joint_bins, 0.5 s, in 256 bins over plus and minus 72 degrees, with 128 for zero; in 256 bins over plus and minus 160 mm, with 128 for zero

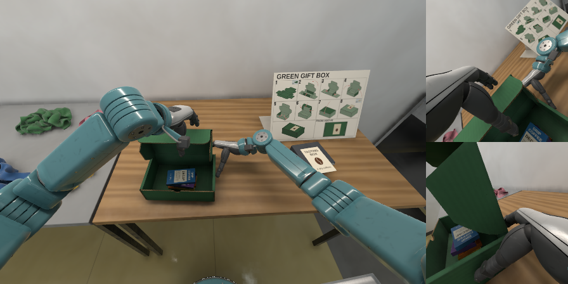R joints 43 19 -36 60 98 -59 -17, 524 -48 833, -40 70 -59, 85 53 5, 96, tips 15 -12 123, 22 105 124, 4 106 126. L joints 62 20 -54 117 33 -88 45, 496 8 1017, 13 -12 -98, -89 42 -17, 93, tips 15 7 125, 21 -101 125, 4 -101 125. Torso joints 305. Base. Head -8 47. Camera 148 -12 1360, 67 -10 -73, -15 -99 0

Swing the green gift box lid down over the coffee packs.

128 128 128 127 128 128 127 255 128 128 128 128 128 128 128 128 128 104 141 121 141 111 150 130 246 128 128 128 128 128 128 128 130 129 128 128 128 128 128 128
